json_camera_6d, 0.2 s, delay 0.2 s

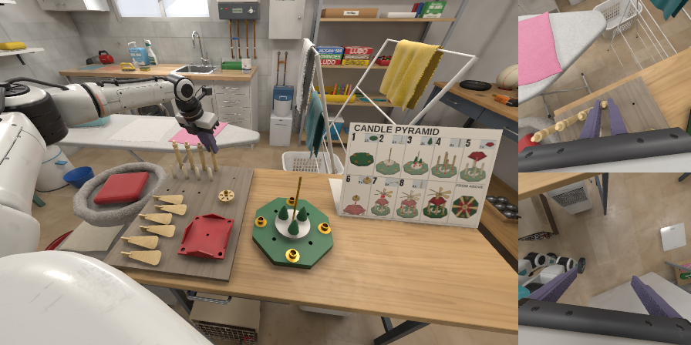R 470 416 86, 0 78 63, 86 32 -40, 128. L -180 -91 727, 14 54 83, 91 25 -32, 17. Base. Head 31 39. Camera 510, 0 -78 -63
{"right": {"position": [0.470, 0.416, 0.086], "rotation": [0.512, -0.541, 0.667, 0.859, 0.325, -0.396], "gripper": 0.128}, "left": {"position": [-0.180, -0.091, 0.727], "rotation": [0.380, -0.806, 0.454, 0.914, 0.252, -0.316], "gripper": 0.017}, "base": [0.000, 0.000, 0.000], "head": [0.547, 0.680]}

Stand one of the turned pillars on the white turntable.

{"right": {"position": [0.470, 0.416, 0.086], "rotation": [0.512, -0.541, 0.667, 0.859, 0.325, -0.396], "gripper": 0.128}, "left": {"position": [-0.174, -0.109, 0.706], "rotation": [0.380, -0.806, 0.455, 0.915, 0.252, -0.316], "gripper": 0.000}, "base": [0.000, 0.000, 0.000], "head": [0.545, 0.680]}
